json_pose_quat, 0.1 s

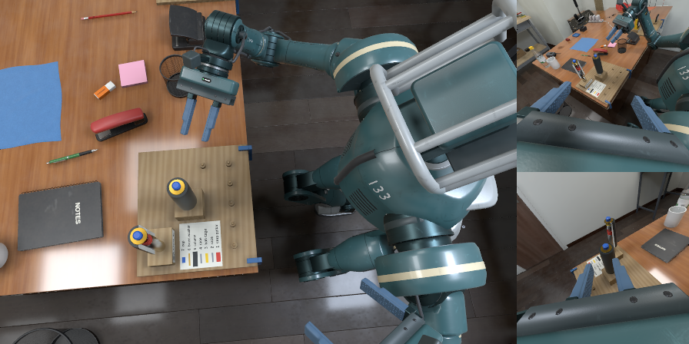R 449 -118 255, 40 79 -47, 89 -45 1, 35. L 246 248 378, 53 -68 -51, -85 -39 -36, 110. Base. Camera 371 208 952, -5 -31 -95, -99 13 1
{"right": {"position": [0.449, -0.118, 0.255], "rotation": [0.268, -0.729, -0.451, -0.440], "gripper": 0.035}, "left": {"position": [0.246, 0.248, 0.378], "rotation": [0.116, 0.682, -0.539, 0.481], "gripper": 0.110}, "base": [0.000, 0.000, 0.000]}

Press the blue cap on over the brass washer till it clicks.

{"right": {"position": [0.449, -0.118, 0.256], "rotation": [0.270, -0.729, -0.451, -0.439]}, "left": {"position": [0.247, 0.248, 0.378]}}
